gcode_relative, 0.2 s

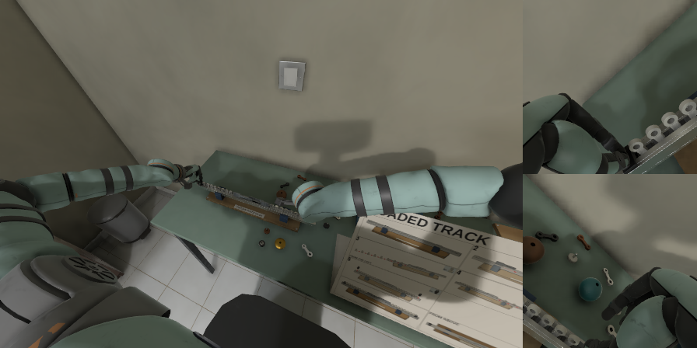R 459 29 117, 0 0 -100, 99 -12 0, 14, tips 13 20 104, 13 58 105, 5 37 62. L 458 478 72, 12 -3 -99, -98 -13 -12, 0, tips 13 -33 104, 14 -44 105, 6 -38 53. Base. Head 23 41. Camera 124 35 612, 62 29 -73, 39 -92 -4

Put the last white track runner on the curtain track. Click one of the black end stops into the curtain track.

T1 G91 G1 X-0.3 Y-0.2 Z0.2 A0.0 B0.0 C0.0 S13.7
T2 G91 G1 X-0.8 Y-0.7 Z-3.3
